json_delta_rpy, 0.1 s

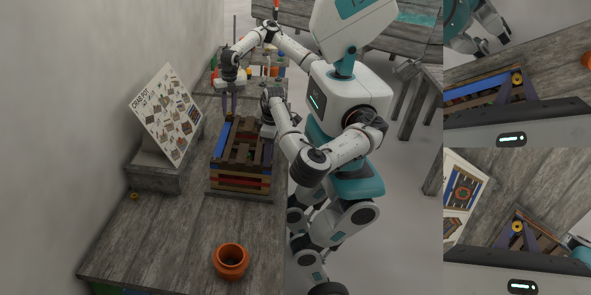R 450 -218 183, 0 1 -100, -98 -22 0, 28. L 333 140 183, 0 0 -100, 40 92 0, 27. Base. Camera 548 1055 900, -4 -81 -58, -100 5 -1

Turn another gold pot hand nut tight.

{"right": {"grip": 0.34}, "left": {"grip": 0.34}}
